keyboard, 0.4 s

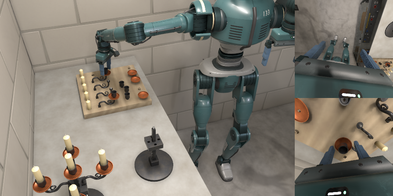R -247 823 1265, -6 100 -1, -37 -3 -93, 62. L 477 523 850, 0 100 0, -99 0 -10, 110. Base. Camera 1780, -1 63 78, 100 2 0

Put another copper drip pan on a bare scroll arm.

R> d3 r19 z4
